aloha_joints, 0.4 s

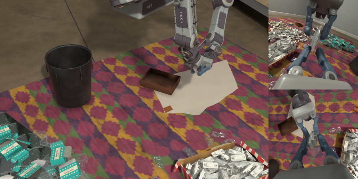R joints 116 -4 12 117 -26 5 -83, 300 -19 372, 0 59 -81, 100 0 0, 22. L joints 46 40 70 91 -19 -31 45, 293 9 330, 9 -99 -11, -100 -9 -1, 14. Torso joints 13. Base. Camera 782 -1037 1090, -50 61 -61, 76 64 2
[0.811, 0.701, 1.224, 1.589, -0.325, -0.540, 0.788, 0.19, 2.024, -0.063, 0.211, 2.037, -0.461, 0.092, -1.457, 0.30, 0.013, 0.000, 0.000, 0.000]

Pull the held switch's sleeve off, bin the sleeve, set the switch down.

[0.814, 0.700, 1.223, 1.587, -0.323, -0.544, 0.789, 0.00, 2.024, -0.062, 0.211, 2.038, -0.462, 0.093, -1.458, 0.00, 0.013, 0.000, 0.000, 0.000]
